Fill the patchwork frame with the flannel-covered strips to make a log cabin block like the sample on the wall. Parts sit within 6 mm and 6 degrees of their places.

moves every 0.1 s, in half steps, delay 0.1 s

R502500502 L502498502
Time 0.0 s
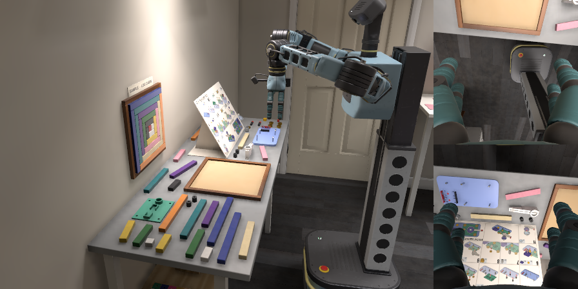C522 R572590641500600500482500402112t519434631i519566631m481566631r481434631e609546707 L557593562500600500518500598112t519566631i519434631m481434631r481566631e605551504

B503501499
B511504497
B523508495
B534512492
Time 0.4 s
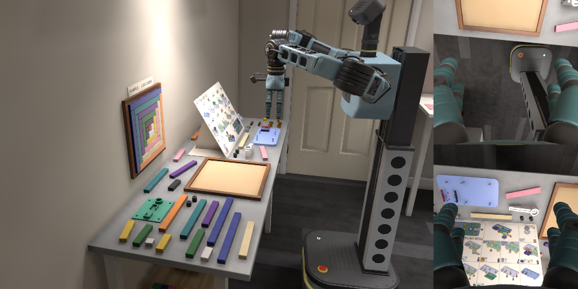C522 R570590641500600500482500402112t519434631i519566631m481566631r481434631e607547707 L554592562500600500518500598112t519566631i519434631m481434631r481566631e602551504

R492502499 B542516490
B547518489
B550518488
B551518488
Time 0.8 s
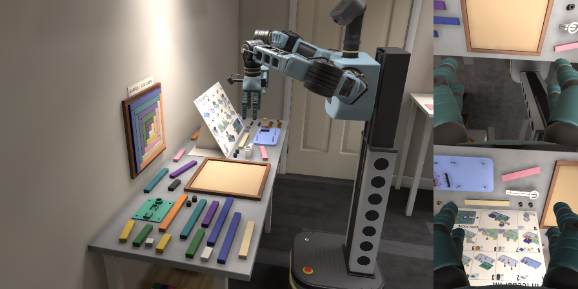C522 R550590641500600500479500402112t519434631i519566631m481566631r481434631e592547705 L532593562500600500521500598112t519566631i519434631m481434631r481566631e581551503

B548517488
B542515490
B534512492
B524509494
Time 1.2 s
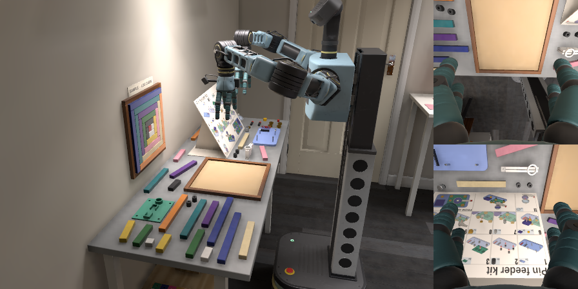C522 R530590641500600500476500403112t519434631i519566631m481566631r481434631e574546705 L509593564501600500524500597112t519566631i519434631m481434631r481566631e556551502

B513505496
hold
hold
hold
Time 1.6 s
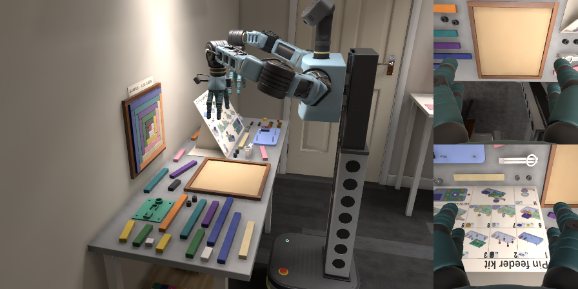C522 R526590642500600500475500403112t519434631i519566631m481566631r481434631e568546705 L504593564500600500525500597112t519566631i519434631m481434631r481566631e548551502

hold
hold
hold
hold
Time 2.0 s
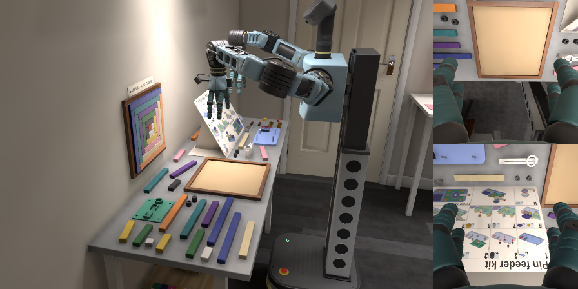C522 R526590642500600500475500403112t519434631i519566631m481566631r481434631e568546705 L504593564500600500525500597112t519566631i519434631m481434631r481566631e548551503

hold
L505498493500504500500t500494500i500506500m500506500r500494500
L503498481500512500500t500488500i500512500m500512500r500488500
L504500451500532500500t500488500i500512500m500512500r500488500
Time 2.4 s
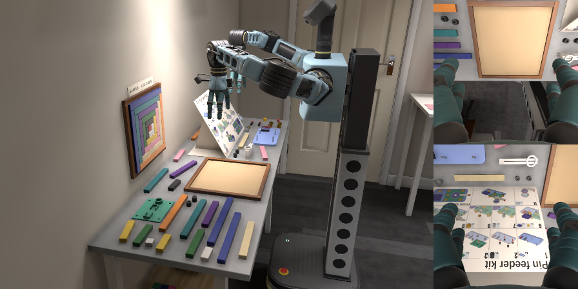C522 R526590642500600500475500403112t519434631i519566631m481566631r481434631e568546705 L505593563500600500527500596109t519562631i519437631m481437631r481563631e548551502

L507498420500550500500t500489500i500511500m500511500r500489500
L510498393500566500500t500489500i500511500m500511500r500489500
L512498378500576500500t500489500i500511500m500511500r500489500
L511502372498582502500t500489500i500511500m500511500r500489500
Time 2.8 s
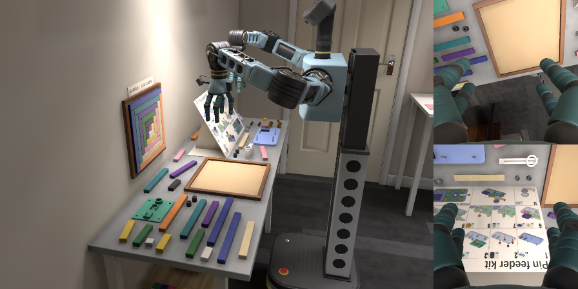C522 R526590642500600500475500403112t519434631i519566631m481566631r481434631e568546705 L505593549500600501554499584080t519547631i519451631m481451631r481549631e554557496

L511508370498582500500t500489500i500511500m500511500r500489500
L511528370498582500500t500489500i500511500m500511500r500489500
L511552370498582500500t500488500i500511500m500511500r500489500
L510576368498584500500t500488500i500512500m500512500r500488500e570566480
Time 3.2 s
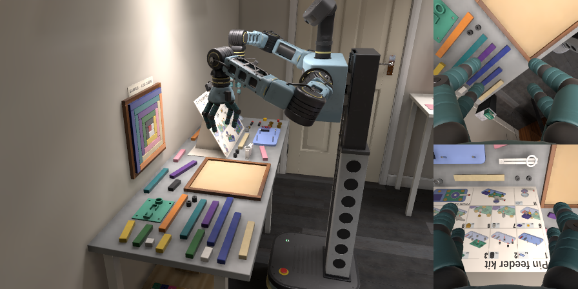C522 R526590642500600500475500403112t519434631i519566631m481566631r481434631e568547705 L507596527500600501588499548053t519533631i519464632m481464632r481536631e566567489

L512594368496584501500t500494500i500512500m500512500r500488500
L513604372498582500500t500495500i500506500m500506500r500494500
L512608380498576500500t500499499
L510608403498560500500t500493498i500507498m500507498r500493498
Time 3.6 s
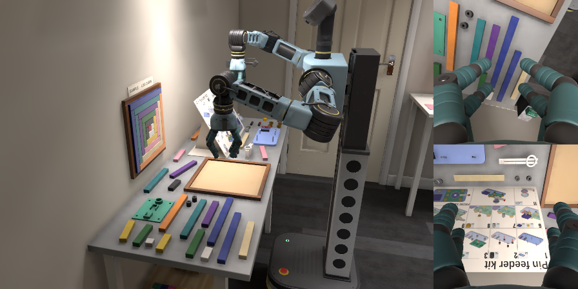C522 R526590642500600500475500403112t519434631i519566631m481566631r481434631e568547705 L508612504500600502600500500033t519524631i519475632m481475632r481525632e578578486

L507608432496542503500t500499499i500502499m500502499r500498499e535526500
L504608463496524503500t500497499i500507498m500507498r500493498
L504608485t500502501i500499500m500499500r500500501
L503606495498504500500i500499501m500499501r500501501
